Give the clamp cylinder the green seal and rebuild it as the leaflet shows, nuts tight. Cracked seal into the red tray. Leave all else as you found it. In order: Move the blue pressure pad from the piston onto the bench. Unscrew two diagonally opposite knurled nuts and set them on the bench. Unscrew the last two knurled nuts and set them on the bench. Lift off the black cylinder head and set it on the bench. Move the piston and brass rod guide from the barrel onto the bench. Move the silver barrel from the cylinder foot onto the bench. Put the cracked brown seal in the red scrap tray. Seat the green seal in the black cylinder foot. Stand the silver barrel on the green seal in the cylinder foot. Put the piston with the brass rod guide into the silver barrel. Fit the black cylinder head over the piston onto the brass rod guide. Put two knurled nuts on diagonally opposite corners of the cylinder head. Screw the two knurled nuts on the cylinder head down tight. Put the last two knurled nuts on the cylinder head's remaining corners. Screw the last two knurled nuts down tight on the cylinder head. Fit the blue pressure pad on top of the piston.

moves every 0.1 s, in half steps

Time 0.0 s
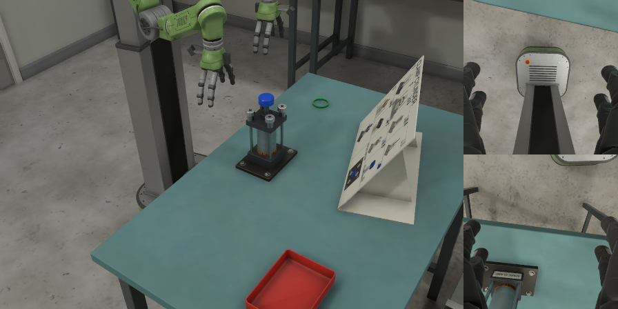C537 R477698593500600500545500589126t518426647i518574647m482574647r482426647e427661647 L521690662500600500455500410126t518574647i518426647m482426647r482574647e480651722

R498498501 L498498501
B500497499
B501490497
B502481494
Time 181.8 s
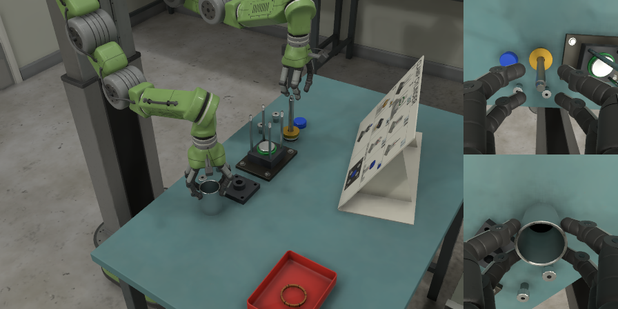C537 R473715497500600500401500484042t519471647i518529647m482529646r482472647e417666549 L537687572500600500444500417034t518525647i518475647m482475647r482525646e481640624

Rt500523492i500468487m500469488r500531488
Rt500525491i500466486m500467486r500534486
Rt499518494i500473491m500475491r500526491
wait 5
R498488501
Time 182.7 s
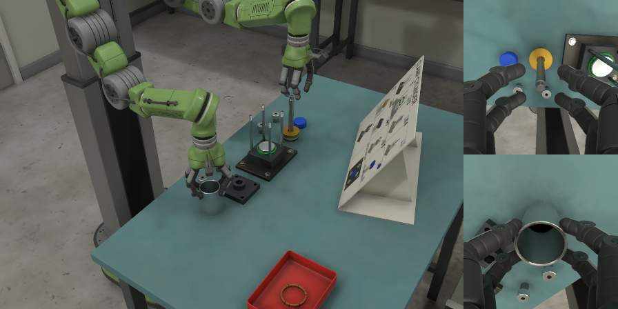C537 R473715497500600500401500484038t519473646i518527646m482526646r482474646e417666549 L537687572500600500444500417034t518525647i518475647m482475647r482525646e481640624

R500478503
R502464506
R504450512
R517432525t499521492i500469488m500471488r500529488
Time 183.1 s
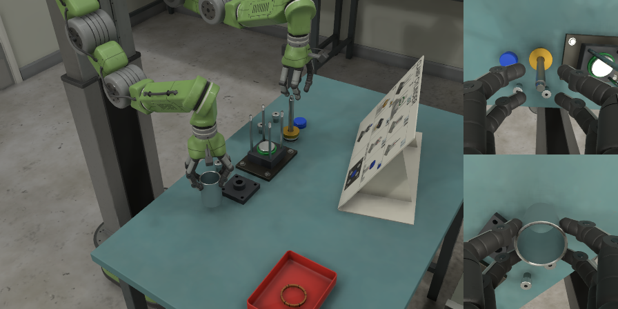C537 R474707498500600500401500484038t519474646i518527646m482526646r482474646e418664548 L537687572500600500444500417034t518525647i518475647m482475647r482525646e481640624

R528422539t499524491i500466486m500467486r500533486
R535414546t499526489i500462483m500464483r500536483
R536414548
R536412548
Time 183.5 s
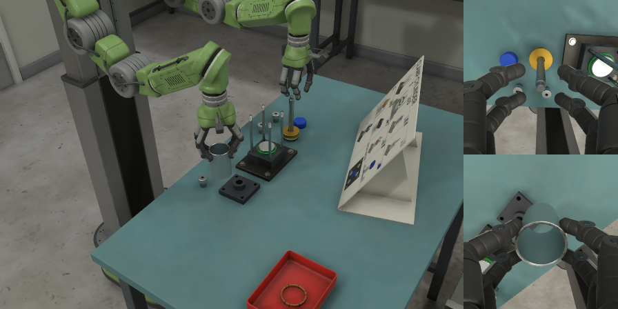C537 R482689507500600500401500484037t519474646i518527646m482526646r482474646e423657550 L537688572500600500444500417034t518525647i518475647m482475647r482525646e481640624

R533408551
R537412555
R543418560
R552434568
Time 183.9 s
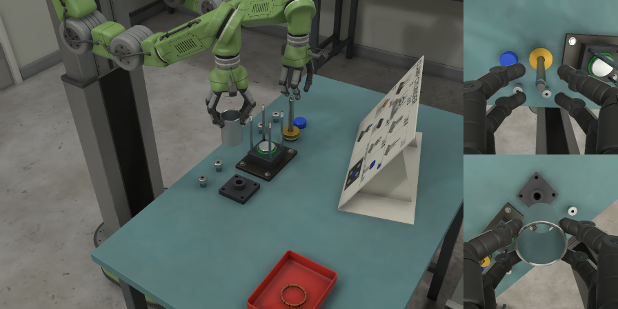C537 R491672519500600500401500484037t519474646i518527646m482526646r482475646e427639554 L537687572500600500444500417034t518525647i518475647m482475647r482525646e481640624

R557450575
R562468581
R564482582
R563492585
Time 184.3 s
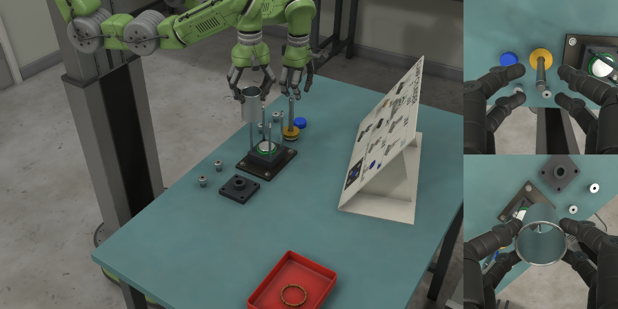C537 R505667536499600500401499484037t519474646i518527646m482526646r482475646e435632560 L537688572500600500444500417034t518525647i518475647m482475647r482525646e481640624

R561500582
R543528560
R522560534
R506582513
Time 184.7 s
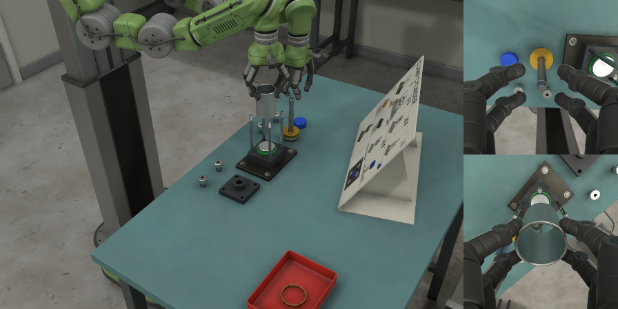C537 R514675547499600500401499484037t519474646i518527646m482526646r482475646e443636564 L537688573500600500444500417034t518525647i518475647m482475647r482525646e480640624

R498588501
R495588497
R493582498
R494564499
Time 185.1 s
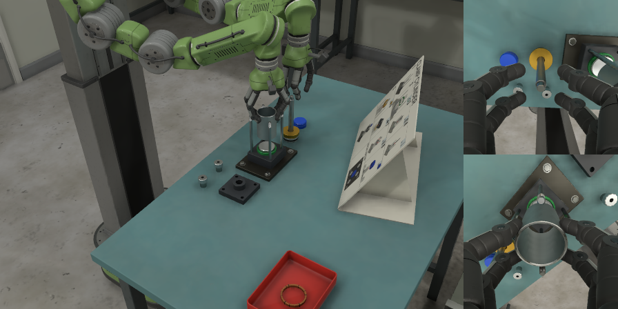C537 R513693547499600500401499484037t519474646i518527646m482526646r482475646e441648565 L537687572500600500444500417034t518525647i518475647m482475647r482525646e480640624

R496544498
R496522498
hold
hold
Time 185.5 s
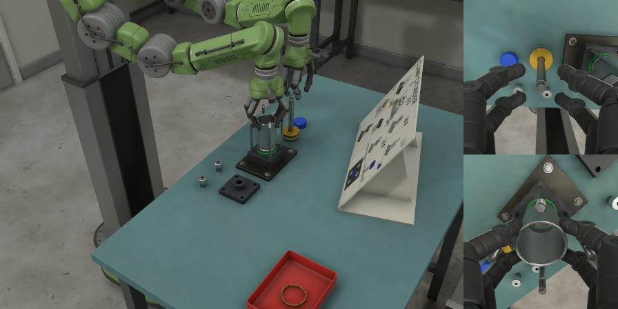C537 R513698547500600500401500484037t519474646i518527646m482526646r482475646e440651565 L537688572500600500444500417034t518525647i518475647m482475647r482525646e480640624

R497498500
R497500500 L496500501
R497504500 L496510501
R497510500 L496524501
R497514500 L497534503
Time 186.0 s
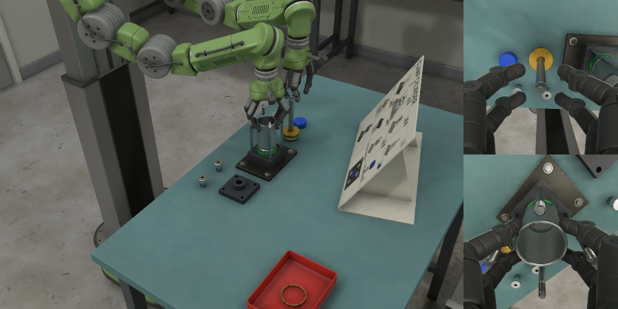C537 R513699547500600500401500484037t519474646i518527646m482526646r482475646e439652565 L537690572500600500444500417034t518525647i518475647m482475647r482525646e480641624

R497516500 L498538501t500498500i500503500m500502500r500498500
R496514501 L498538501t500495500i500505500m500505500r500496500
R497512503 L497532500t500495500i500505500r500496500
L496518501t500495500i500505500m500505500r500496500
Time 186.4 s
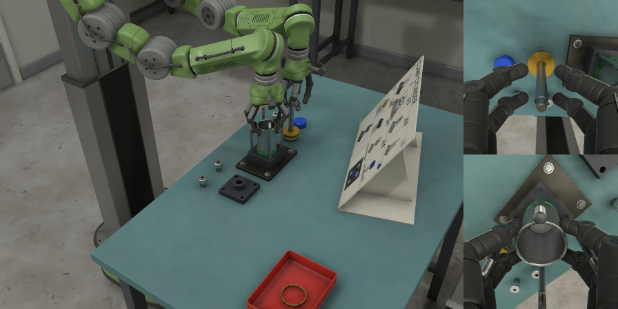C537 R513703547500600500401500484037t519474646i518527646m482526646r482475646e439653565 L537698572500600500443500417026t518521647i518479647m482479647r482522646e480645624

R497500500 Lt500495500i500505500m500505500r500496500
L498500501t500495500i500505500m500505500r500496500
Lt500495500i500505500m500505500r500496500
Lt500495500i500505500m500505500r500496500
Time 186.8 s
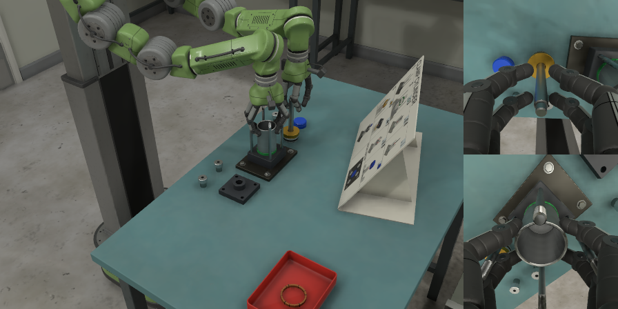C537 R513703547500600500401500484037t519474646i518527646m482526646r482475646e439653565 L537699572500600500444500417014t518515647i518485647m482484647r482517646e480646624

Lt500495500i500505500m500505500r500496500
Lt500495500i500506500m500505500r500496500
Ri501462483m501464483r501535484 Lt500495500i500506500m500500499r500501500
Lt500495500i500506500m500500499r500501500
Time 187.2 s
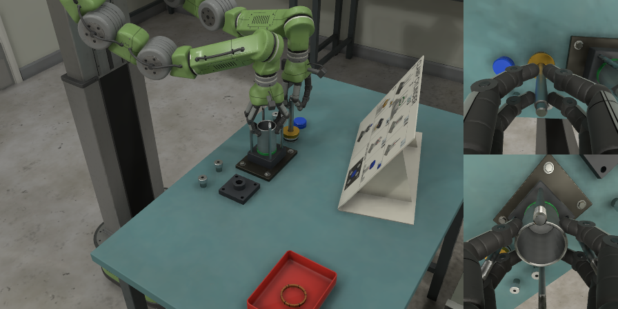C537 R513703547500600500401500484037t519474646i518527646m482526645r482475646e439653565 L537699572500600500444500417003t518509647i518490647m482487647r482516647e480646624

Lt500499499i500503498m500505498r500496498
Lt500492496i500514493m500517494r500483494
Lt500483490i500526484m500530485r500471486
Lt500475484i500535475m500539475r500462476
hold
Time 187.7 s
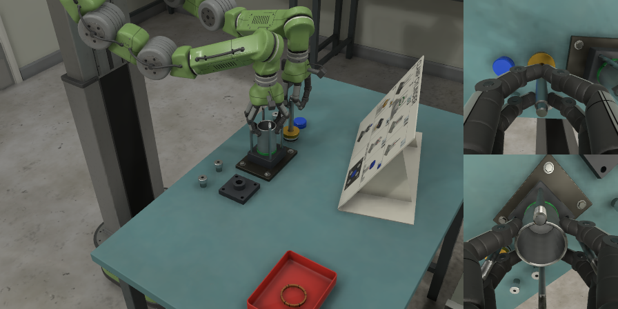C537 R513703547500600500401500484037t519474646i518527646m482526645r482475646e439653565 L537699572500600500444500417000t518505645i518496645m482489646r482514646e480646624

R497500500 L497496500i500533476
R494502499 L496494498r500463477
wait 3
R496500498t499523491i501465486m501467486r501532487
Rt500511497i501483496m501484496r501515496
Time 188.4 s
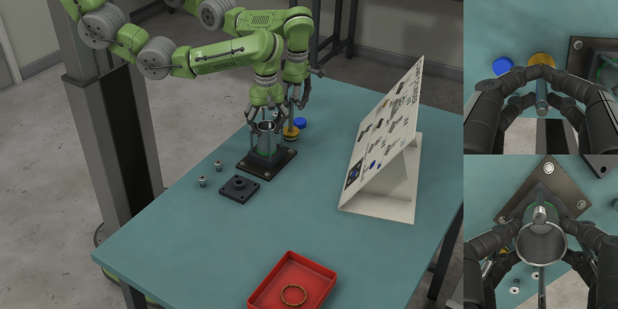C537 R513703547500600500401500484037t519474646i518527646m482526646r482474646e439653565 L537699572500600500444500417000t518505645i518496645m482489646r482514646e479646624

Rt500499500i500500501m500500501r500500501
R496498501i500501500m500501500r500499500
R497486500t500499500i500501500m500501500r500499500
R497468500t500499499i500501499m500502499r500499499
R497448500t500497500i500503500m500503500r500497500
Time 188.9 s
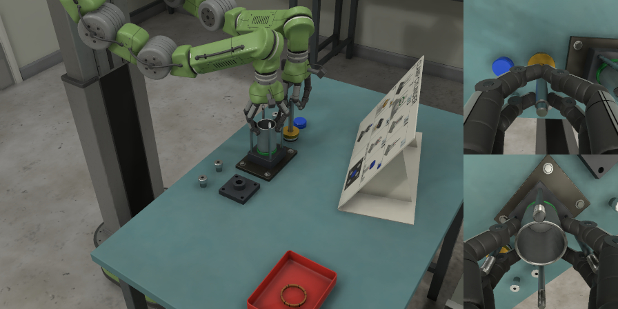C537 R513700547500600500401500484043t520471646i518530647m482529646r482471646e439652565 L537699572500600500444500417000t518505645i518496645m482490646r482514646e479646624

R496436501t499497500r500497500
R492432496500502500500t499492501i500508500m500508500r500491500 L494488502
R487438487500506500500t499487500i500512500m500513500r500487500 L496476501
R474454462501516502500t500484500i500516500m500517500r500483500 L496462498
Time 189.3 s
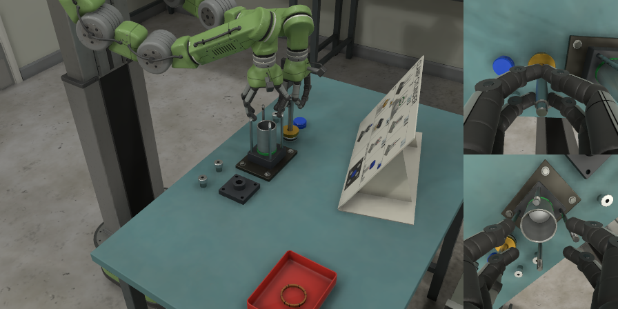C537 R512687546501600500401501486059t519462646i518538647m482537646r482463646e440647564 L537698572500600500443500418000t518505645i518496645m482489646r482514646e479645624

R459472436500530503500t500483500i500517500m500518500r500482500 L493448495
R446500420498540501500t500483500i500518500m500518500r500482500e469492468 L487428484e507484492
R444524417500544500500t500488500m500513500r500487500 L481410477
R450554428500544500500 L477400472
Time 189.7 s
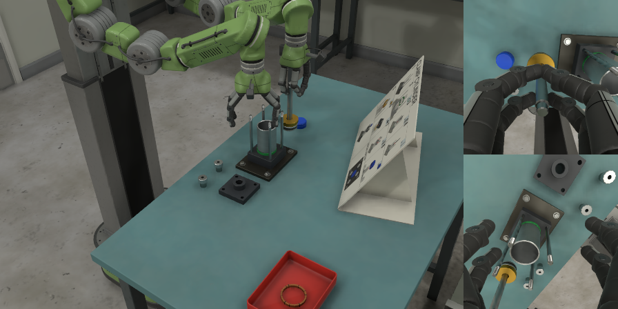C537 R503686530500600500401500513101t519441646i518558647m482558647r482442647e434646558 L535684569501600499443500418000t518505645i518496645m482490646r482514646e480641622

R460576440500542500500 L476398470
R468588454500540500500 L475398469
R473592463498538501500 L474400467
R477590468497534500500 L465408456
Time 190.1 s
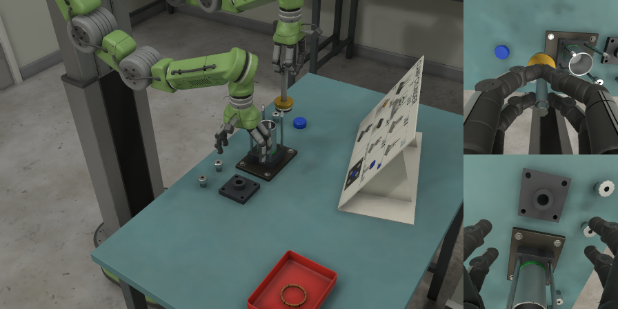C537 R496705519499600501409499542105t519439646i518560647m482561647r482439647e429656555 L530664562501600499443500417000t518505645i518496645m482490646r482514646e480627617

R479578471499530498500 L456420445
R482560478499524498500 L446444430
R487538484499516498500e497508497 L444472427e485444456
R493518495499508498500e497510497 L456514445
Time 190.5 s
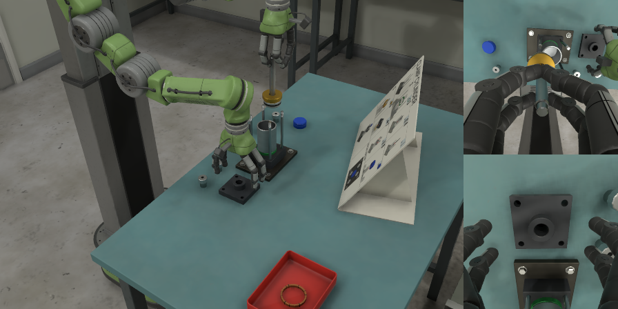C537 R492718514499600500418499557105t519439646i518560647m482561647r482439647e426659554 L520652548500600500443501418000t518505645i518496645m482490646r482514646e477614608

R496504501 L475544472
L491552495
L498536504
L501518507
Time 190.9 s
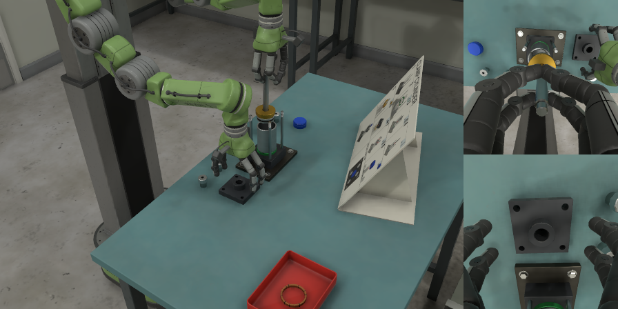C537 R492719513500600500419500558105t519439646i518560647m482561647r482439647e426661554 L517662544500600500444500417000t518505645i518496645m482490646r482514646e476620607

hold
hold
hold
hold
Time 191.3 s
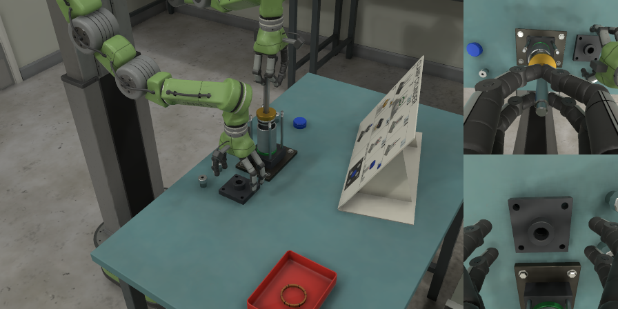C537 R492719513500600500419500558105t519439646i518560647m482561647r482439647e426661554 L517663544500600500444500417000t518505645i518496645m482490646r482514646e476621607

hold
R501496504 L498496504
hold
hold
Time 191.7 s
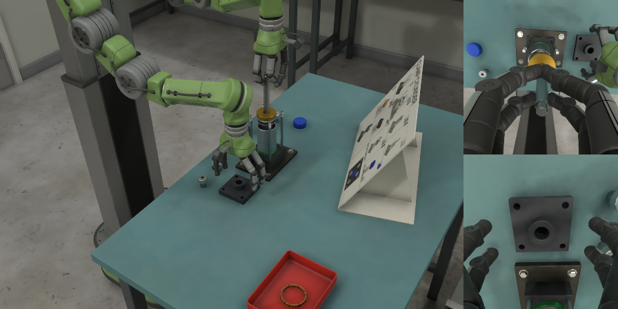C537 R492719514500600500419500558105t519439646i518560647m482561647r482439647e426661554 L517663544500600500444500417000t518505645i518496645m482490646r482514646e476621607

hold
hold
hold
hold
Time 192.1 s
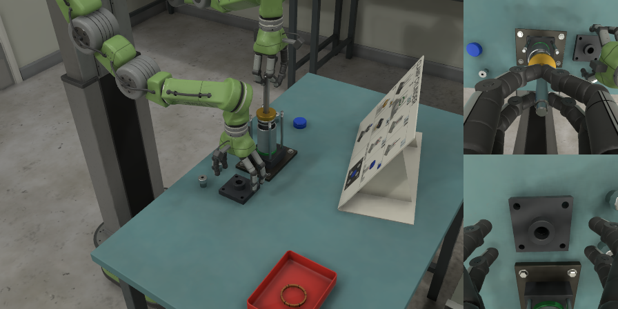C537 R492719514500600500419500558105t519439646i518560647m482561647r482439647e426661554 L517663544500600500444500417000t518505645i518496645m482490646r482514646e476621607

hold
R497510505 L498500507
R497522505 L498506510
R497530505 L499512508
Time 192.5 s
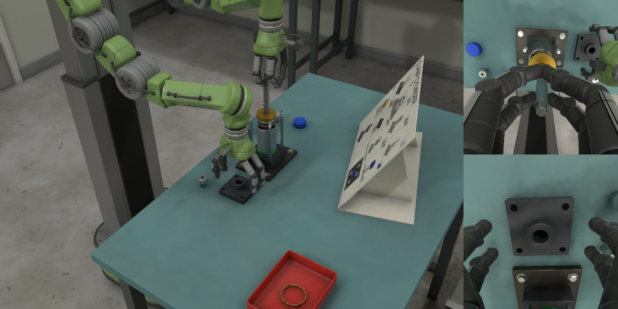C537 R492722514499600500419500558105t519439646i518560647m482561647r482439647e426661554 L517665545500600500444500417000t518505645i518496645m482490646r482514646e475622608

R497534503t500505500i500498500m500497500r500503500 L498516504
R498532501t500510500i500492500m500491500r500508500 L497518503
R498526501t500513500i500488500m500488500r500512500 L497520503
R497514503i500488500m500488500r500512500 L498526504
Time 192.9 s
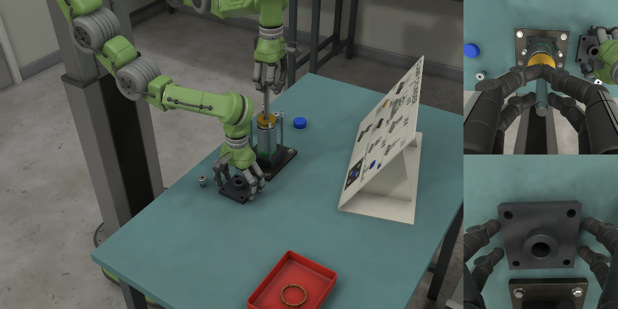C537 R492729514499600500419499558084t519450646i518551647m482551646r482449647e426662554 L517670545500600500443500417000t518505645i518496645m482490646r482514646e475625608

R497504503i500488500m500488500r500512500 L498534504
Rt500495500i500497500m500496500r500504500 L498542504
Rt500507501i500481499m500481499r500519499 L498550504
Rt500520499i500465494m500464494r500537494 L497546503
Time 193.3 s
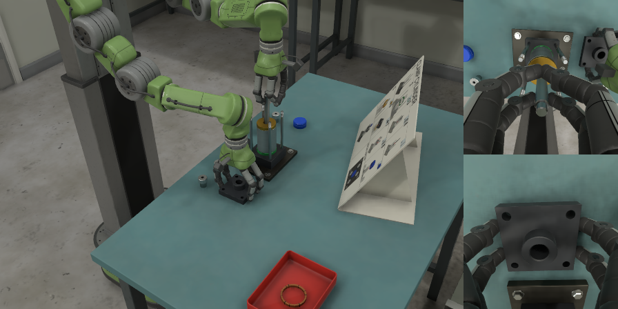C537 R492729514500600500419500558079t519451647i518546647m482546647r482451646e426662554 L517680545500600500443500417000t518505645i518496645m482490646r482514646e475631609

Rt500527497i500458490m500457490r500545490 L497534503
L498522501
L498516504
L500506503
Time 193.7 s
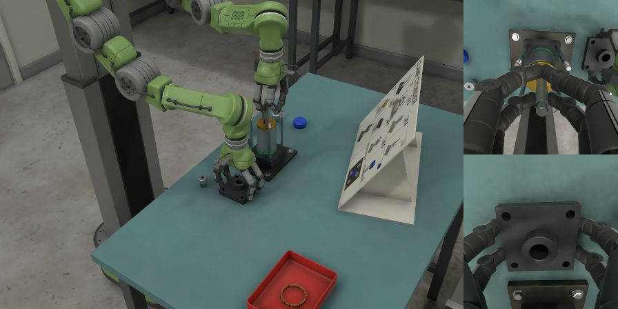C537 R492729514500600500419500558077t519452647i518545647m482545647r482452646e426662554 L517685545500600500444500417000t518505645i518496645m482490646r482514646e475635609

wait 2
L497498503
R500496503 Lt500478486m500536476
R500488503 L498496504t500487492i500522486m500526485r500473486
R500478503 Lt500506499i500498497m500503496r500494496
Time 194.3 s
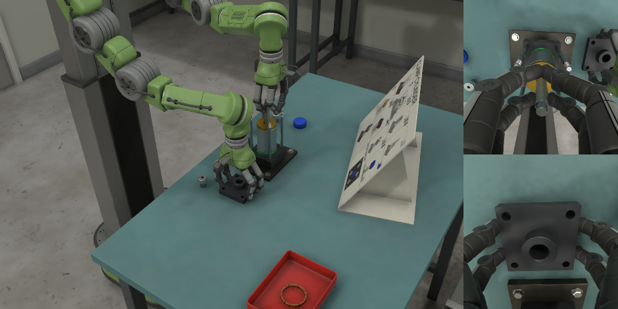C537 R492728514500600500419500558077t519452647i518545647m482545647r482452646e426662554 L517685545500600500444500417000t518506645i518496645m482489646r482514646e474635609

R500458503 Lt500519501i500480501m500486500r500511500
R501440507 L497492503t500519502i500478503m500484501r500514501
R506416513 L497480503i500482503m500484501r500514501
R511398520 L498466504500498500500m500493501r500506501
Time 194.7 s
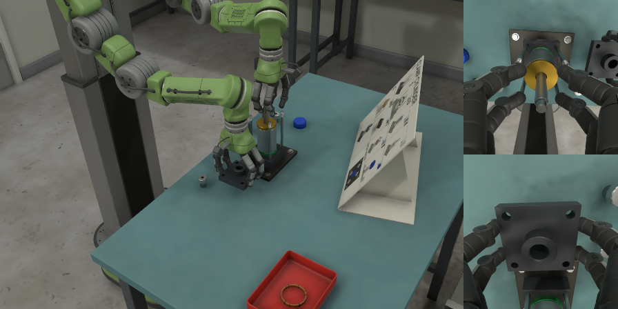C537 R493715516500600500419500558077t519452647i518545647m482545647r482452646e426661555 L517682545500600500444500417034t518526647i518476647m482473646r482527646e475634609

R513386523 L500450510500494500500m500499500r500501500
R513386523 L501438520500486500500
R513384523 L499444544500458500500
R516386526 L500454567501426502500
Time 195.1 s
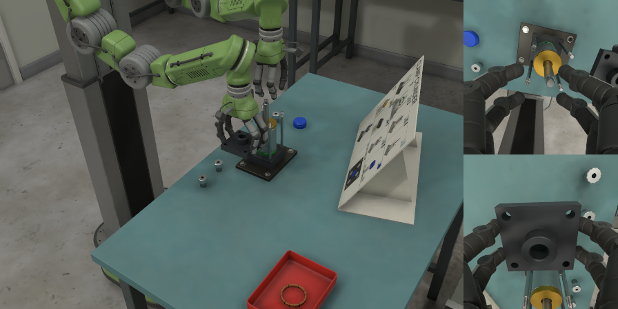C537 R496691520500600500419501558077t519452647i518545647m482545647r482452646e430653555 L517671551501600499463500407037t518526647i518474647m482473647r482527646e474630612

R522390537 L501462578501410502500
R529400551 L500466577501408502500
R539422568 L501472571501414502500
R549446584 L503480567501422502500
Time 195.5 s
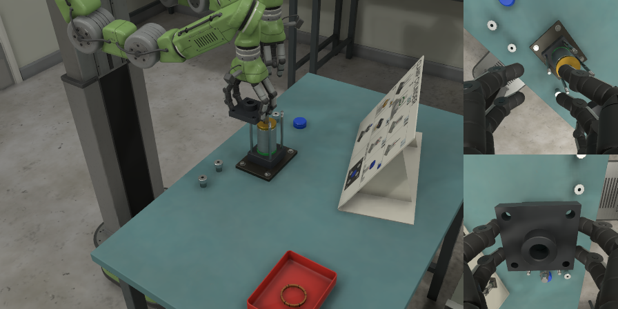C537 R503673532500600500419500558077t519452647i518545647m482545647r482452646e435640558 L518664566500600499526499403037t518526647i518474647m482473647r482527646e472630622

R553470586 L502496570503434500500
R548490579500502500500 L501516571503442500500e481494546
R534506558 L499536557501432502500
R518512535 L500550541501416502500
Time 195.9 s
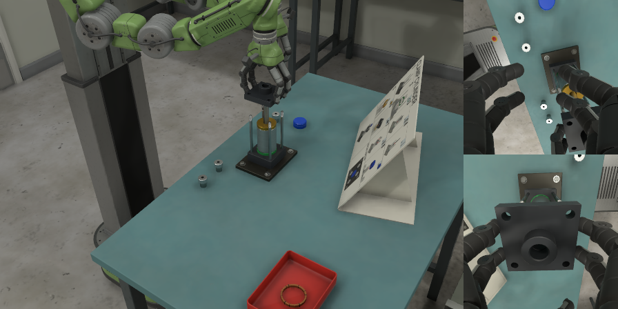C537 R513672546499600499419500559077t519452647i518545647m482545647r482452646e442636564 L519669579500600499569499428037t518526647i518474647m482473647r482527646e468631631

R504510515 L498564535501410502500e494556518
L496572534503410500500
L498580535503408500500e484546525
L499582537500408500500
